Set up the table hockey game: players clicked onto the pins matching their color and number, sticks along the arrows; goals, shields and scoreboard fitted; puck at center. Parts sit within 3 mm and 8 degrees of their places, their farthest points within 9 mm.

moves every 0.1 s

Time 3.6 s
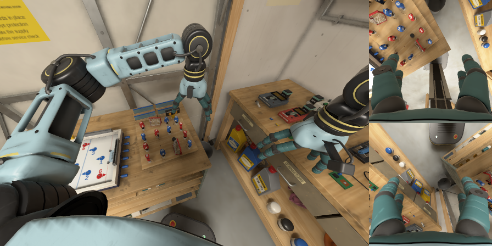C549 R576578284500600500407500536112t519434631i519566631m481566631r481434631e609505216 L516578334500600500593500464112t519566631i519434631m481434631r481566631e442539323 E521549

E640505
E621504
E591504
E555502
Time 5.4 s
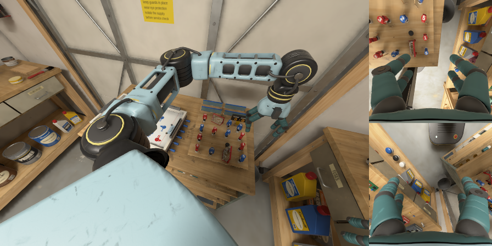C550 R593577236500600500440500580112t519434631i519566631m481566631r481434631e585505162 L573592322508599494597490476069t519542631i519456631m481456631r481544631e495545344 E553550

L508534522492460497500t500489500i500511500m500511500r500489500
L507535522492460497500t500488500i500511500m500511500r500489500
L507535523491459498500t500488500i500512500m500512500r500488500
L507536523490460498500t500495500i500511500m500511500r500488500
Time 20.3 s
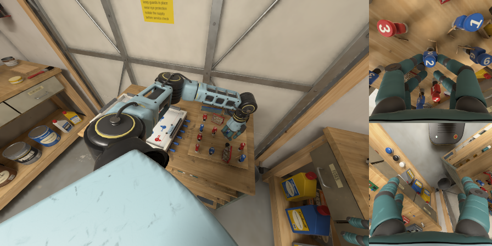C550 R593577236500600500440500580112t519434631i519566631m481566631r481434631e585505162 L562635344500600500591500542021t518518631i519481631m481488629r481511629e487564346 E553550

Lt500471483i500544469m500538471r500462471
L499501500t500471483m500531475r500469475
L499499500t500469483i500543469m500530477r500470477
L499492500
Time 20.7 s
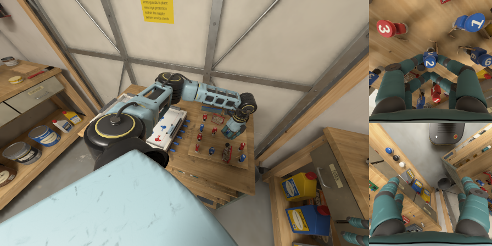C550 R593577236500600500440500580112t519434631i519566631m481566631r481434631e585505162 L562636344499600500591501542019t518517629i519482630m481495626r481505626e487565346 E553550

L499483500t501470484
L497473499
L492466499500499499500
L478460501500496500500e476480508
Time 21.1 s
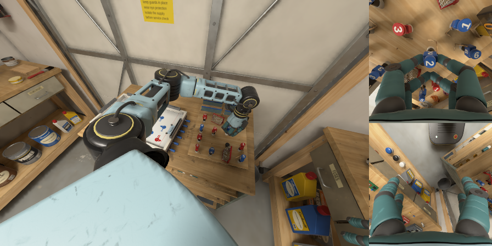C550 R593577236500600500440500580112t519434631i519566631m481566631r481434631e585505162 L560627344500600500590500543019t519517629i519482630m481495626r481505626e485562347 E553550

L462458502500492500500
L444464503500488500500
L431473504500486501500
L424484505500485501500
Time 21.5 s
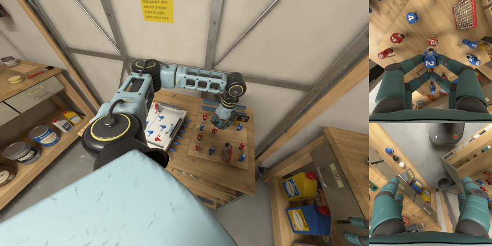C550 R593576236500600500440500580112t519434631i519566631m481566631r481434631e585505162 L542614345501600501584499554019t519517629i519482630m481495626r481505626e468555349 E553550

L422492505499484501500
L421498505499483501500
L421500504499483501500
L421502504500483501500
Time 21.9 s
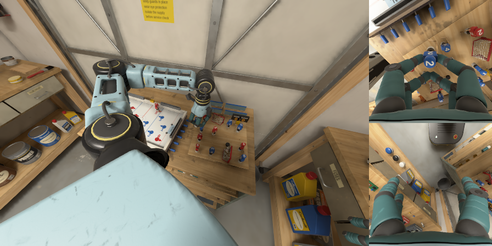C550 R593576236500600500440500580112t519434631i519566631m481566631r481434631e585505162 L519613347501600500573499568019t519517629i519482630m481495626r481505626e442553344 E553550

L421503504500484501500
L421505504500484501500
L421506504499484501500
L421507504499483502500
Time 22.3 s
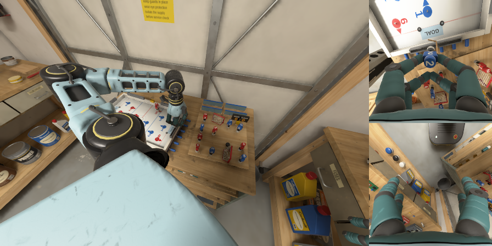C550 R593576237500600500440500580112t519434631i519566631m481566631r481434631e585505162 L489615348501600500557499582019t519517629i519482630m481495626r481505626e419549327 E553550

L421509504499483502500e459487440
L424513504500484501500e467490441
L431517503500486501500
L448521502500490501500t499471484i501544468
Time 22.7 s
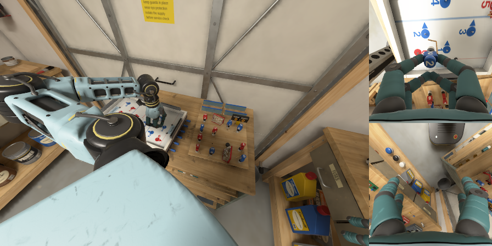C550 R593577237500600500440500580112t519434631i519566631m481566631r481434631e586505162 L465621350501600500542500591019t519517629i519482630m481495626r481505626e407545307 E553550

L467521500500494501500
L485515500
L494508500
hold
